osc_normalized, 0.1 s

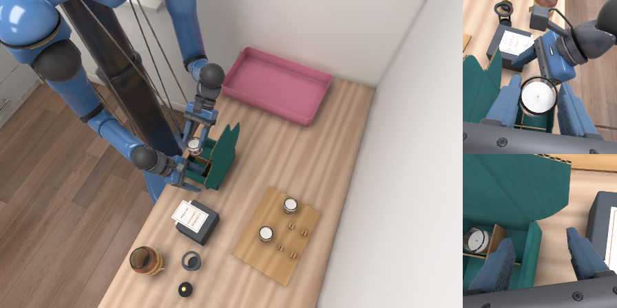R 391 -145 124, 56 37 -74, 50 -87 -6, 66. L 345 -81 269, 13 -72 -68, -98 -21 3, 46. Base. Camera 788 -358 1123, -32 33 -89, 78 62 -6

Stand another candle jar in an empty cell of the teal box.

[0.026, -0.018, 0.001, -0.001, 0.003, -0.018, -0.39, -0.038, 0.002, -0.142, 0.025, -0.017, 0.002, 0.22, 0.000, 0.000, 0.000]
